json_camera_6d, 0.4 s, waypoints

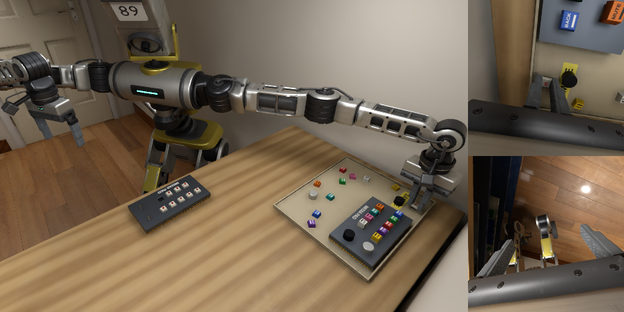R -496 -52 786, 0 80 60, -95 -19 26, 110. L 487 126 720, 5 82 57, -57 -45 69, 15. Base. Camera 563, 0 -80 -59
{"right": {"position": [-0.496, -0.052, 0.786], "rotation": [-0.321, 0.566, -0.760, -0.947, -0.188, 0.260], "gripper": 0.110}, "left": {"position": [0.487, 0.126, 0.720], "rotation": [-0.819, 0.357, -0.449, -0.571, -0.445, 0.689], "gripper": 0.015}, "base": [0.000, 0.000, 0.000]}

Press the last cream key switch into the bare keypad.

{"right": {"position": [-0.496, -0.052, 0.786], "rotation": [-0.321, 0.565, -0.760, -0.947, -0.188, 0.260], "gripper": 0.110}, "left": {"position": [0.442, 0.092, 0.697], "rotation": [-0.814, 0.345, -0.467, -0.581, -0.478, 0.659], "gripper": 0.007}, "base": [0.000, 0.000, 0.000]}
